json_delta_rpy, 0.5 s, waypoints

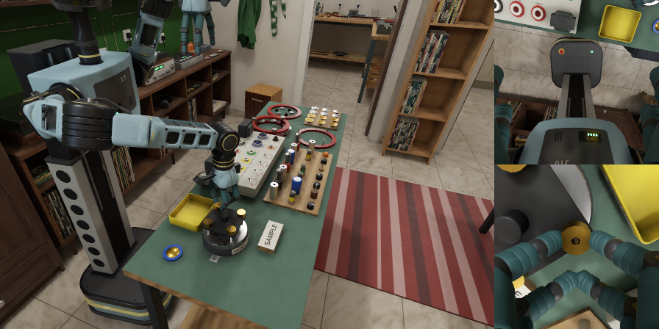R 525 -182 105, 0 0 -100, -73 69 0, 17, tips 19 -17 130, 19 16 130, -19 5 127, -19 -6 127. L 412 0 510, 0 0 -100, 0 -100 0, 112, tips 19 66 131, 19 -66 131, -19 -66 131, -19 66 131. Base. Camera 702 -811 680, -14 82 -56, 98 19 3

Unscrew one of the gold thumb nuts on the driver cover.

{"right": {"position": {"x": -24.2, "y": 2.3, "z": 0.5}, "rotation": {"roll": 0.1, "pitch": -0.1, "yaw": 77.4}, "grip": 0.02, "thumb": {"thumb_x": 0.0, "thumb_y": 16.0, "thumb_z": -6.0}, "index": {"index_x": 0.0, "index_y": -21.5, "index_z": -9.5}, "middle": {"middle_x": 0.0, "middle_y": -10.4, "middle_z": -5.4}, "ring": {"ring_x": 0.0, "ring_y": 10.4, "ring_z": -4.9}}, "left": {"position": {"x": -0.1, "y": 0.1, "z": 0.0}, "rotation": {"roll": 0.0, "pitch": -0.1, "yaw": 0.0}}, "base": {"forward": -0.1, "left": 0.0, "turn_left": 0.0}}
